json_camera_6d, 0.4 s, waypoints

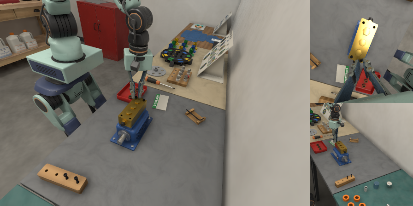R -78 -41 639, -11 76 64, -97 7 -25, 13. Base. Camera 541, 10 -76 -64
{"arm": {"position": [-0.078, -0.041, 0.639], "rotation": [0.232, 0.649, -0.724, -0.966, 0.067, -0.249], "gripper": 0.013}, "base": [0.000, 0.000, 0.000]}

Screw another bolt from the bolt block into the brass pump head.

{"arm": {"position": [-0.081, -0.031, 0.626], "rotation": [0.259, 0.644, -0.720, -0.961, 0.094, -0.262], "gripper": 0.013}, "base": [0.000, 0.001, 0.002]}
